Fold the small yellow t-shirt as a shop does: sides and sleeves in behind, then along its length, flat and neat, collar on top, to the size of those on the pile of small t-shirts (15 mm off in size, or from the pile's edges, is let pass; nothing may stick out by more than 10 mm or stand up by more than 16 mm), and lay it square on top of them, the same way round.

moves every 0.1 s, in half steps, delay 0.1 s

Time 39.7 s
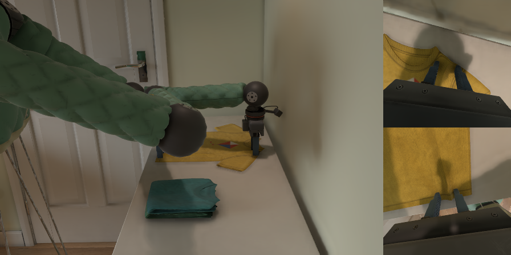C520 R465638559500600500496500400032e488569436 L550639556499600500497500400032e433591602

hold
R499500498500500500493 L499500498500500500493
hold
hold
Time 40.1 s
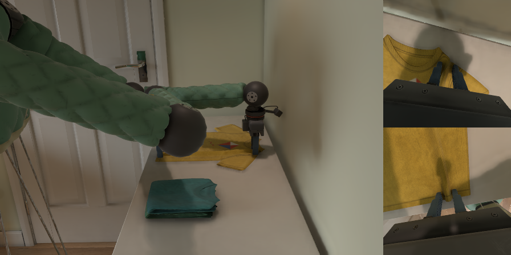C520 R465638559500600500496500400025e488569436 L551639556499600500497500400025e433591601

R497500499500500500495 L497500499499500498496
hold
hold
R499500496500500500494 L497500499500500500493
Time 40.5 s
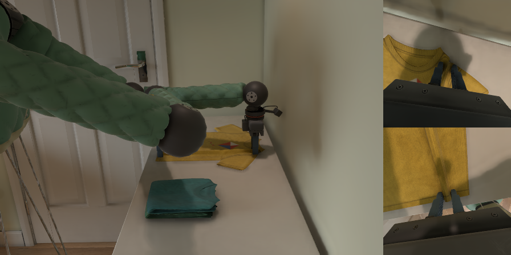C520 R465638559500600500496500400021e488569436 L551639556500600500497500400021e433591602

hold
R497500499500500500495 L499500496500500500496
R497500499
R497500499500500500497 L499500498500500500496
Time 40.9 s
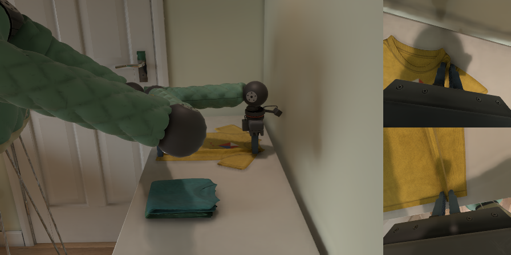C520 R465638559500600500496500400010e488569436 L551638556500600500497500400010e433591602

L497500499
hold
hold
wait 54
R497488499 L499488498
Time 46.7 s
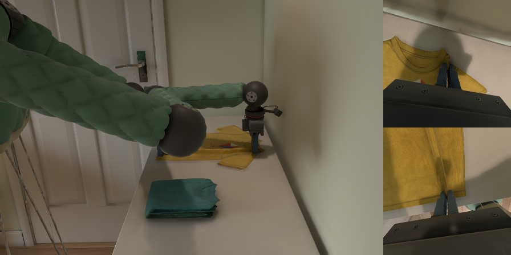C520 R465638559500600500496500400005e488569436 L551638556500600500497500400005e433591602

R497476499 L499474498
R498466501500500500495 L498462501
R496460501 L498458501e516480503
R497452503500498500500 L499452504
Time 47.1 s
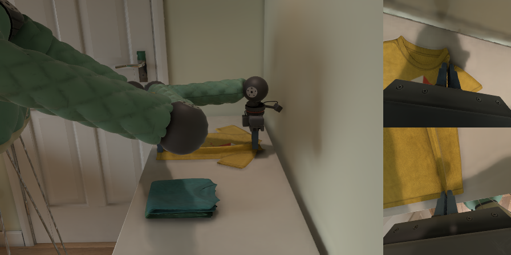C520 R464631560500600500496500400003e489566437 L551631556500600500497500400005e434589603

R497446505 L499446511
R499438509500498500500e509470516 L499438515502498499500
R497434509500496500500e510466518 L500432519500496500500
R499428511500496500500e510466518 L499426523500496500500
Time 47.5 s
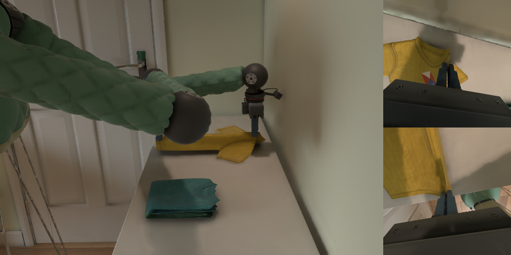C520 R464618562500600500499500400003e492560439 L551618560500600500499500400005e435584607

R497426511500494500500e508468518 L499424528500494500500
R499420511500494500500e508464518 L500418532500494500500e518460515
R499420509500492500500e508462518 L500418532500494500500e519438532
R499420509500492500500 L499422530500492500500e520424540
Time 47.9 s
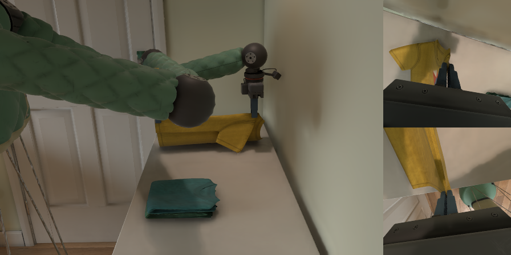C520 R465601564500600500504500400003e494551442 L551601567500600500503500400005e437575613

R497422505500492500500 L498420532500490500500e516428537
R498428501500490500500 L498426526500490500500e514434529
R501430496500490500500 L497426524500490500500e514436525
R503430491500488500500 L498430526500488500500e512436523
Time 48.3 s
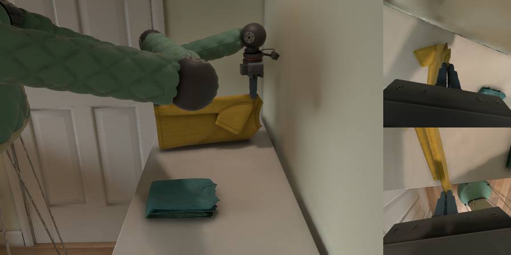C520 R465588565500600500510500400003e496543444 L551588573500600500510500400005e438560622

R503434482498486501500 L498432526500486500500e509442520
R507434477496482499500 L497432530498482501500e505440522
R510432472496478499500 L497432535496478499500e502446520
R515434468496474499500e513448481 L497434541495474497500e501464515
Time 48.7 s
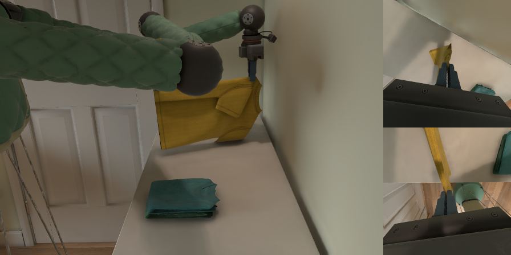C520 R467572560500600498525498403003e499534441 L551572582500600498525498403005e437546629

R518438465496472499500e517420475 L496436539495474497500e499462515
R525440460495472497500e514420472 L495438542495472497500e494452521
R525448462495472497500e508448474 L492448540495472497500e492470515
R531458460493470498500e507446470 L490458541495470497500e491486511
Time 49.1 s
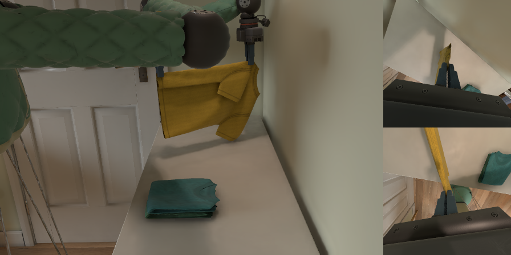C520 R473560552503600494546493411003e502518435 L550560591503600495545494411005e434538635

R532468462493472498500e507438470 L490468535495472497500
R537476458494472496500e505452469 L491476530494472496500
R541482457494472496500e505476463 L494482525494472496500
R549486452494470496500e505490456 L492484521494470496500
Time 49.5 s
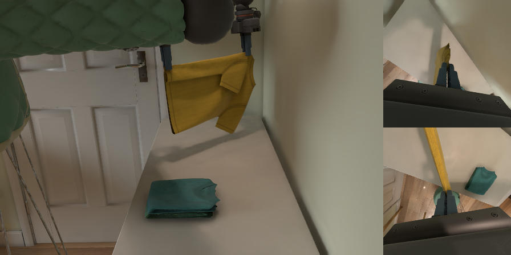C520 R480557545507599491561489422003e503506426 L549556597506599492561490422005e429537638

R557484450494470496500e504492454 L495484516496470495500
R562486446494468496500e503488451 L495484510496470495500
R564490445494468494500 L496488506496468493500
R570488445496468493500 L496490506496468493500
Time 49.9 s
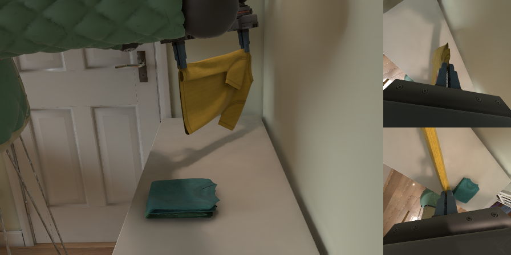C520 R494554533513599489577483439003e503503414 L548554601513599491577484439005e426538641

R572488451496470493500 L498488501496470493500
R571492453496472493500 L499490496496472493500
R572492455495474491500 L500492494496474493500
R569494460497476491500e498492467 L500494494497476492500
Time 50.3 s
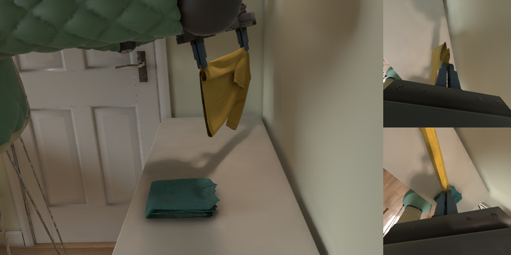C520 R510553524520597490588478457003e503500403 L548553601520598491588478457005e423539642

R563494467497476492500 L501494491497478492500
R558494470497478492500 L501494491497480492500
R556498473497482492500 L504496492497480492500
R555496475497484492500 L506496492497482492500
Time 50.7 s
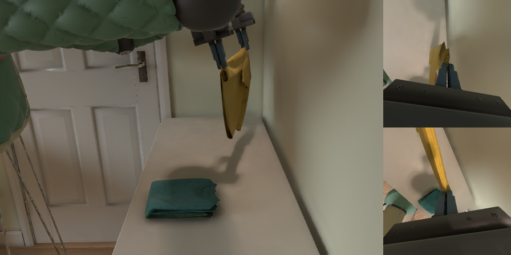C520 R524553517527596491592472472003e502499395 L549552599526596493592473472005e422541643

R554496478499482492500 L505496490497484492500
R554496478499482490500 L505496490499484492500
R553498481499484492500e499502490 L507496489499484492500
R551496483499486492500e499506492 L508496487499486490500
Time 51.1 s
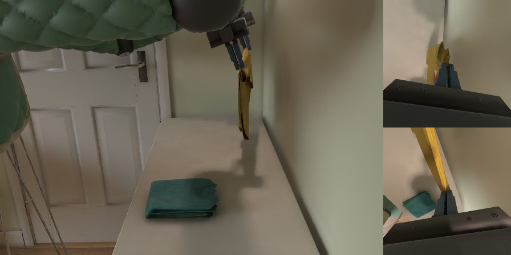C520 R536553513533594494593466484003e501498390 L551553598533594495593467484004e421542643

R551496483499486492500e501520496 L509496489499486492500
R547498482499488492500e501524497 L511496490499488492500
R546498485499490492500e501518496 L515496487499490492500
R542494486499490492500 L515494487499490492500
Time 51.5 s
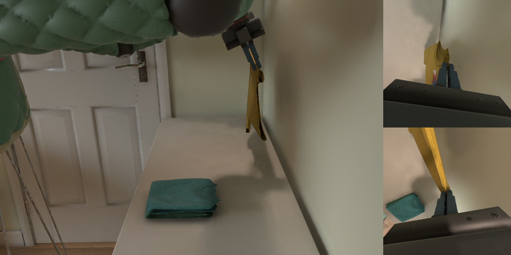C520 R547553510539592497592461493003e501500387 L554553596539592498592461493004e422544642

R538496487499492492500 L515496487499492492500
R524496490
R507496496499498498500 L501496496
hold
